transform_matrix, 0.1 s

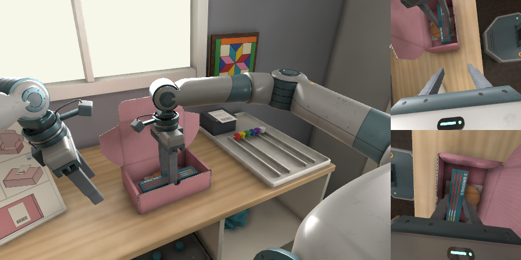R 600 65 54, 0 0 -100, 100 3 0, 44. L 549 278 137, 13 -33 -94, -99 -4 -12, 75. Base. Camera 13 301 534, 78 -43 -46, -48 -88 1
right matrix: -0.026 1.000 -0.004 0.600 1.000 0.026 -0.003 0.065 -0.003 -0.004 -1.000 0.054; gripper: 0.044
left matrix: 0.000 -0.992 0.130 0.549 -0.944 -0.043 -0.327 0.278 0.329 -0.123 -0.936 0.137; gripper: 0.075
base: 0.000 0.000 0.000

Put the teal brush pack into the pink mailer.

right matrix: -0.026 1.000 -0.002 0.601 1.000 0.026 -0.001 0.064 -0.001 -0.002 -1.000 0.029; gripper: 0.039
left matrix: 0.000 -0.992 0.130 0.549 -0.944 -0.043 -0.326 0.278 0.329 -0.122 -0.936 0.137
